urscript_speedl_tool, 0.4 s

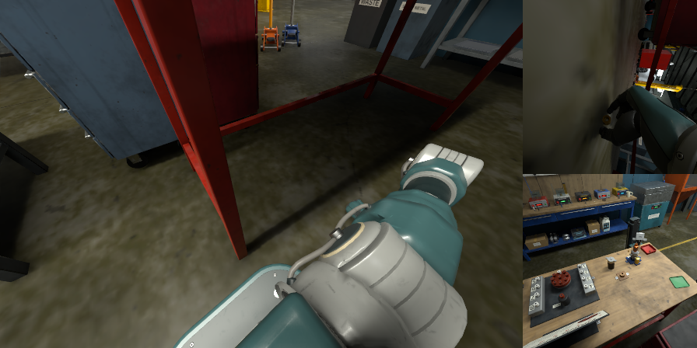R 450 740 398, 58 63 52, -68 1 73, 17, tips 15 24 125, 15 69 126, 6 43 74, -10 40 66, -21 39 60. Base. Head -38 50. Camera 752, 0 77 64, 100 0 0

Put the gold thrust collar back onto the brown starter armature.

speedl(in_tool([0.000, 0.000, 0.000, 0.00, 0.00, 0.00]), a=5)
rq_move(239)
set_thumb([0.001, 0.020, 0.000])
set_index([0.000, -0.022, 0.000])
set_middle([0.000, 0.000, 0.000])
set_ring([0.000, 0.000, 0.000])
set_little([0.000, 0.000, 0.000])
set_base([0.000, 0.000, 0.000])
set_head([0.00, 0.00])
